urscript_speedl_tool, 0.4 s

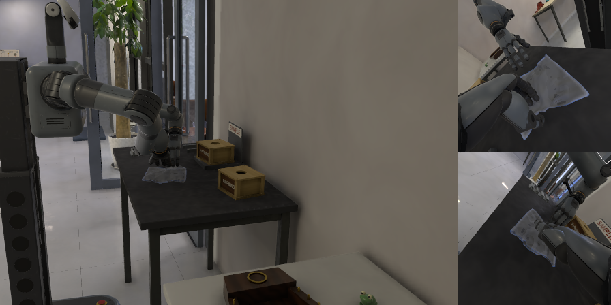R -274 590 1748, 4 100 4, -5 -3 100, 28, tips 58 103 74, 33 143 96, 6 153 101, -22 142 101. L -258 604 1989, 0 100 -5, -5 5 100, 30, tips 17 -24 123, 26 -70 125, 6 -70 124, -15 -70 121. Base. Camera 1460, 1 26 96, 100 -2 0

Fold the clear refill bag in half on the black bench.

speedl(in_tool([0.000, 0.000, 0.000, 0.00, 0.00, 0.00]), a=5) # right
rq_move(180) # right
set_thumb([0.000, 0.000, 0.000]) # right
set_index([0.000, 0.000, 0.000]) # right
set_middle([0.000, 0.000, 0.000]) # right
set_ring([0.000, 0.000, 0.000]) # right
speedl(in_tool([-0.001, 0.002, 0.047, 0.01, 0.01, -0.01]), a=5) # left
rq_move(177) # left
set_thumb([0.000, 0.000, 0.000]) # left
set_index([0.000, 0.000, 0.000]) # left
set_middle([0.000, 0.000, 0.000]) # left
set_ring([0.000, 0.000, 0.000]) # left
set_base([0.000, 0.000, 0.000])
